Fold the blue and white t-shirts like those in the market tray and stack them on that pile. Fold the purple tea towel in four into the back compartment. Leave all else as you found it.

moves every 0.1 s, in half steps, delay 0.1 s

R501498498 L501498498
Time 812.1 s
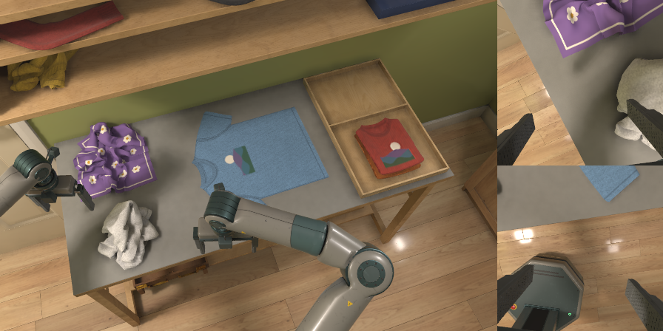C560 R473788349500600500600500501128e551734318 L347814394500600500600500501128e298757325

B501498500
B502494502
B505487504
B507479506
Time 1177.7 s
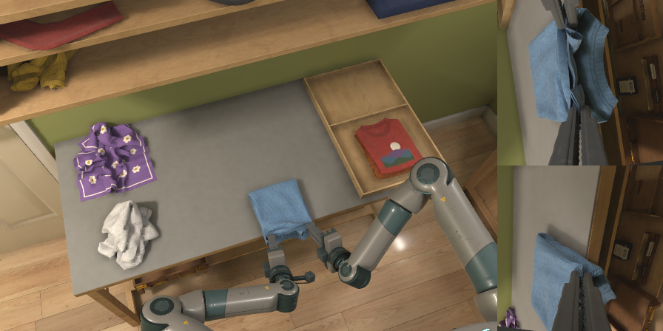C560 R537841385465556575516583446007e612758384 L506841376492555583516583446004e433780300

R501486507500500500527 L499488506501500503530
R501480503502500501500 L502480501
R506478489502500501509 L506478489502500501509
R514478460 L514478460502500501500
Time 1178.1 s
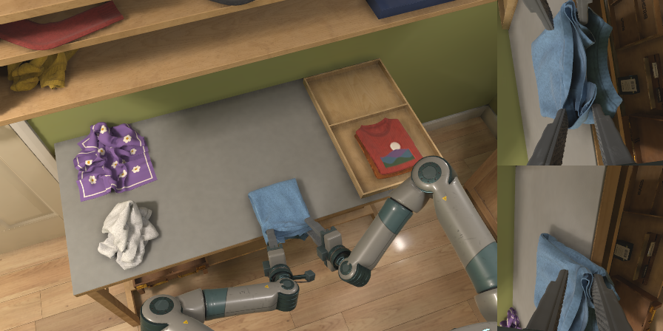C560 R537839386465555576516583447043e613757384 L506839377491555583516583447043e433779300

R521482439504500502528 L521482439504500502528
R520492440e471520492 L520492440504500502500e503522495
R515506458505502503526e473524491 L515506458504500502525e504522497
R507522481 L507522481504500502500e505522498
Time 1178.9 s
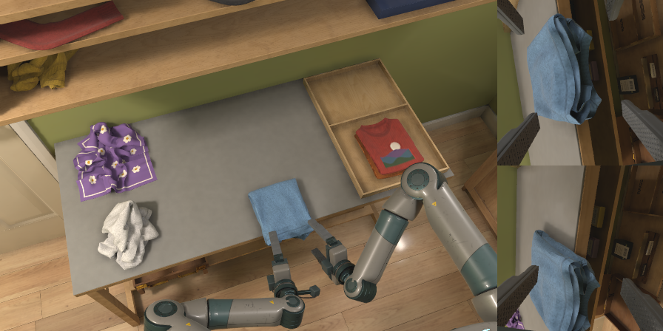C560 R539845378464552577515585450122e605762382 L508845369491552585514585450122e434786299

R494548524e463482490 L492548525
R496530516498500499500e477486492 L496530516
Re490490497
hold
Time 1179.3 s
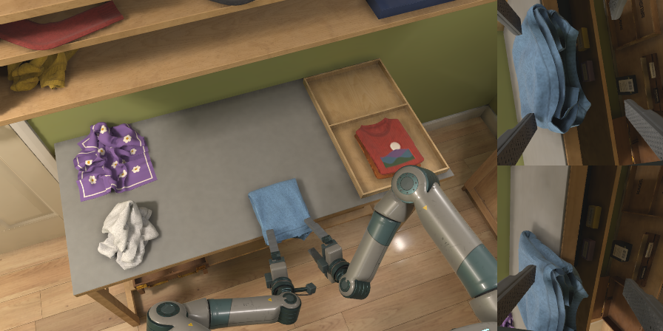C560 R538851382464552578515585450122e600760381 L507851372491552585514585450122e435789299

hold
hold
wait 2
R500498504 L500496504
R495496509500500500503 L500494513500500500503
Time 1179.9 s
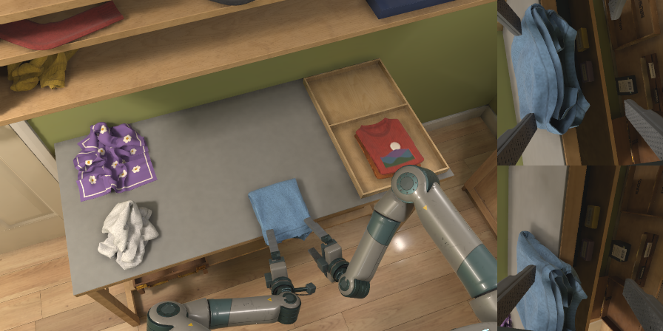C560 R538851382465553577515585449122e600760381 L507851372491552585514585449122e435788299

R490494520 L497492523
R486490527499500502504 L497490532499500497500
R484490535 L494490537
R484490539 L491492543
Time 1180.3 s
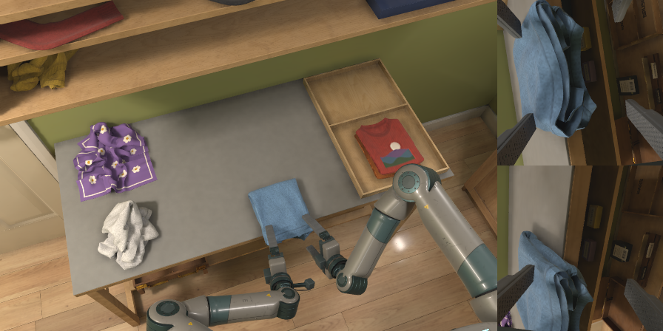C560 R536850386465553577515585449126e601758381 L506850377491552585515585449125e435787300

R486492545e510480503 L488494545e502478514
R487492547 L488494545
R490492542 L488494541
R492490532500500500483 L492492532500500500491
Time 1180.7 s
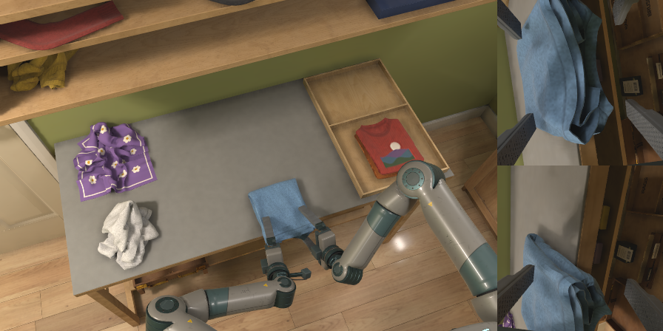C560 R534849393464553577515585449126e603755382 L504850384491552585516585449125e435783302

R496484516 L497488514
R501478503500500500472 L503482499500500500486
R503478495 L507478481
R506480489500500500490 L511478470500500500484
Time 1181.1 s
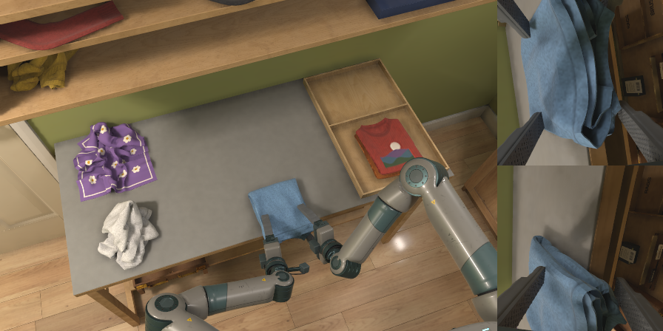C560 R533847395464553577515585449096e604752382 L503848386491553585516585449102e435782302

R506482485502500501487 L513478462
R507482481502500501474 L513478462499500502475
R508482480 L512476464
R509482478500500500490 L510474472502500501490e499490502
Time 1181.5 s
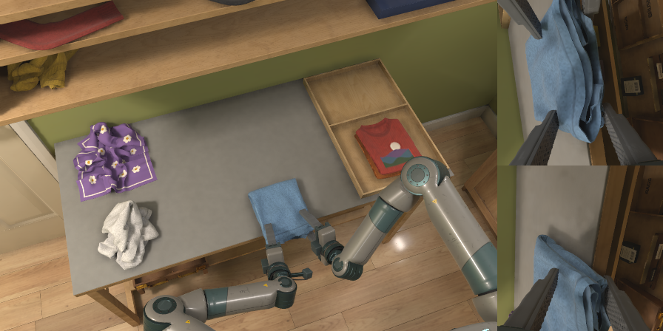C560 R534844393464552577515585449061e604751382 L505844380492553584515584449061e434782301

R507484481500500500490 L505480491502500501490e500488504
R504490488500500500490 L499490511500500500490
R504496493500500500478 L496498521500500500477
R502500496500500500469 L495502518500500500474
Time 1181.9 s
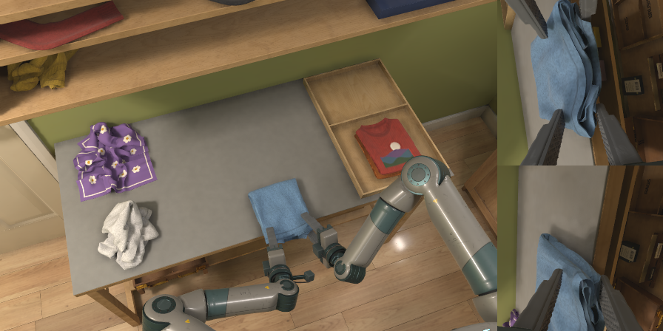C560 R534842390464553577515585449029e604750382 L505842380491553585515585449028e434780301

R503504495 L500506509
R504508493500500500491 L503508499500500500491
R505510491 L503510495
R505508491 L504508493
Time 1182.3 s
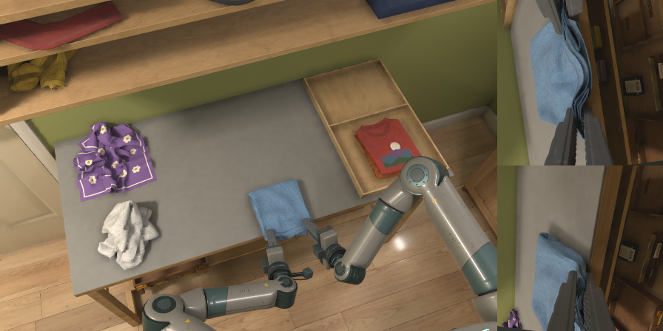C560 R535844390464553577515585449010e603751382 L505844381492553585515585449010e434781301

L503506495
hold
R504502497
R504502497500500500495 L503500499500500500495
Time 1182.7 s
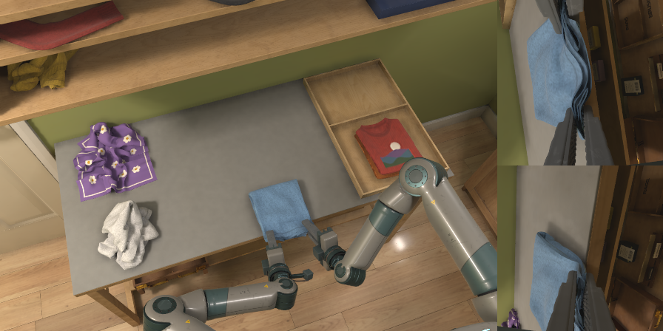C560 R535844389464552577515585449010e603752382 L505844380491552585515585449011e434782301

R503500499500500500495 L503500499500500500495
hold
hold
hold
hold
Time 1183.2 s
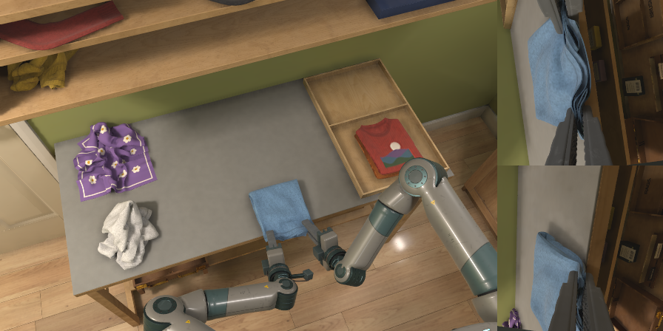C560 R535844389464552578515585450008e603752382 L505844380491552585516585450009e434782301

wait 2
R503490499494500499500e503480499 L502488501496500500500
R501476503492500498500 L501474503491500500500
R499454506487500495500 L499452506488500498500
R499434511483500493500 L499432511484500496500
R498420512479500493500 L499420511478500495500e492406516
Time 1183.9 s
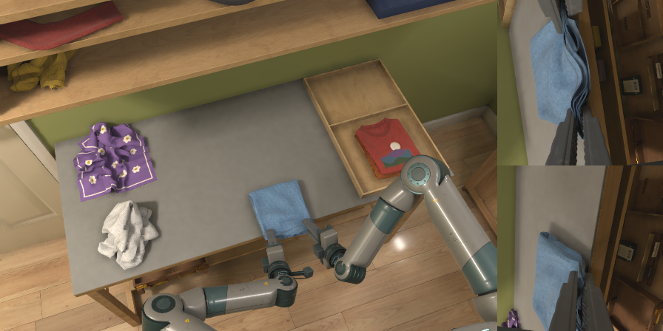C560 R535842390465555576516583447008e604748382 L505841381491555583516583447008e433779302

R500414509475500492500 L499414511474500493500e493396514
R501414507471500492500 L501414507471500492500e494390511
R501414507467500490500 L502414505467500490500e495392506
R500414504464500491500 L502414505464500491500
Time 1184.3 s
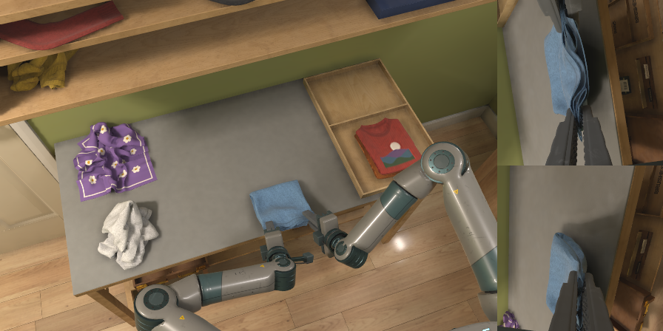C560 R534827392468567567519574435008e614727381 L504827383494567574519574435008e432759304

R501414503463500490500e554398474 L503414504464500491500
R499412502464500491500e549406471 L504414502464500491500
R500412500464498491500e542416470 L504414497464500488500
R503412490464500491500 L506412489464500488500
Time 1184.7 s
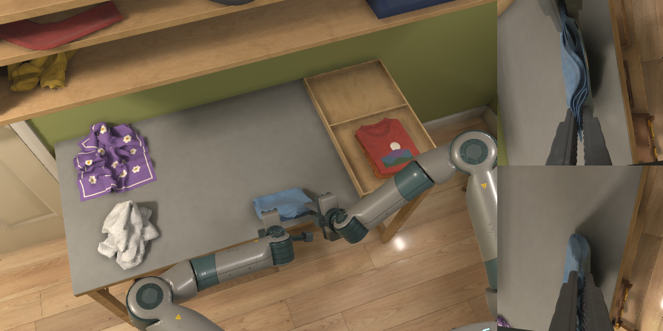C560 R534814393473581552523558422008e622711377 L504814384498580560523559422008e432743304

R506412480464500491500 L509410482464500488500
R510412467464500491500 L514410469465500489500
R515412458464500491500 L518412457465500489500e516434499
R518418448465498489500 L520420448465500489500
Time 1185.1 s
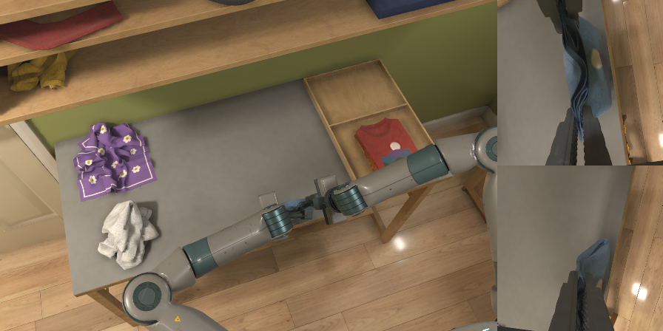C560 R535800390477591535526541412008e628702373 L505800381503590543526541412008e434732303

R519426442465500489500 L521428441467500490500
R522438437469500491500 L522438440469500491500
R521446434472500492500 L522444437474500493500
R523452431477500492500 L523452431476500494500
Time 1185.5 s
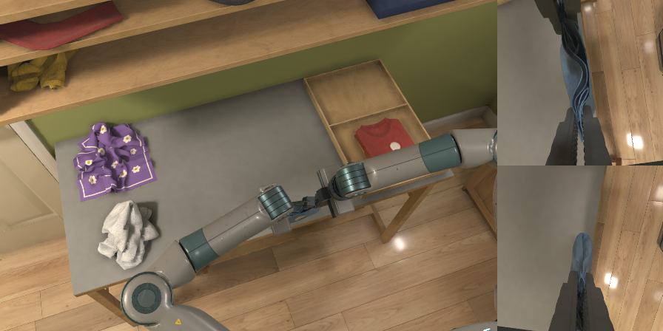C560 R537788381482597518528523407008e632699372 L508788372508596526528523407008e436724302

R525456425479500493500e512484490 L525454425479500493500
R529460418479500493500e513482489 L527460417479500493500
R528466415479500493500 L528466415479500493500
R526476423483500493500 L526476423482500495500e501482489
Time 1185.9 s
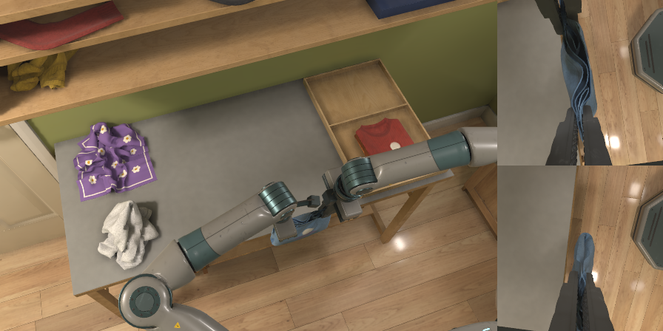C560 R541781369485599506528510405008e634696370 L511781360512598515528511405008e435721300

R521484439487500495500 L521484439484500496500
R515492463 L513490462
hold
hold
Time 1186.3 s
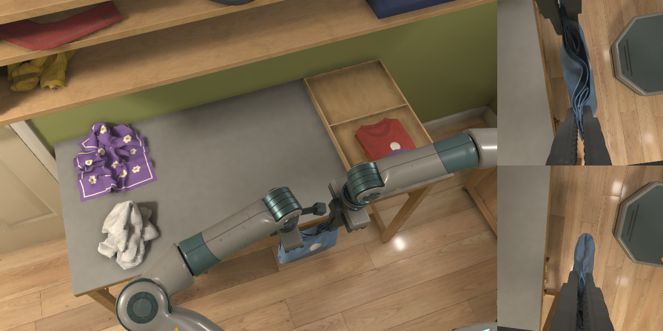C560 R544779360487599500528503404008e635694369 L514779351514599508529503404008e435719298

R504498497498500499500
hold
hold
hold
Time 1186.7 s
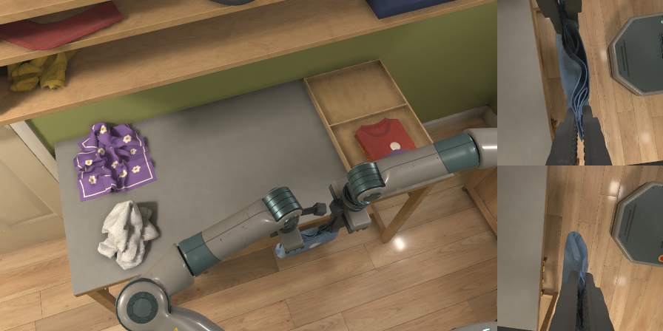C560 R544779360488599499528503404008e635694369 L514779351514599507528503404008e435719298

R501498498
hold
hold
hold
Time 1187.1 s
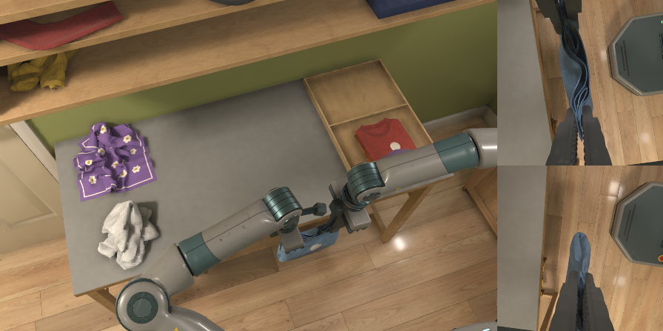C560 R544779360488599499528503404008e635695369 L514779351514599507528503404008e435719298

hold
hold
hold
hold
